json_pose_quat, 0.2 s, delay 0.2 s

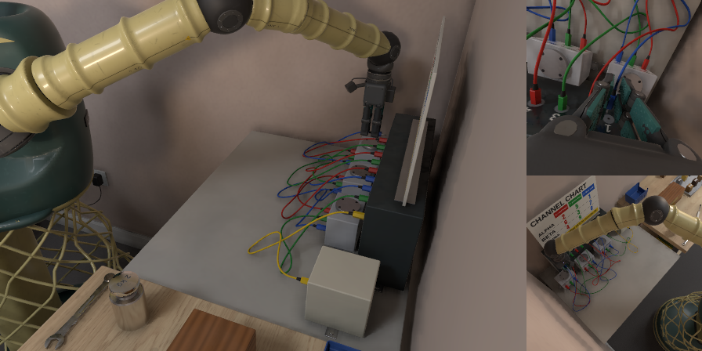R 977 -155 161, 0 0 -100, 60 80 0, 13. Base. Camera 401 -1113 709, 21 81 -55, 97 -26 0
{"arm": {"position": [0.977, -0.155, 0.161], "rotation": [0.002, 0.317, 0.948, -0.001], "gripper": 0.013}, "base": [0.000, 0.000, 0.000]}

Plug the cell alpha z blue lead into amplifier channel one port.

{"arm": {"position": [0.983, -0.155, 0.162], "gripper": 0.000}}
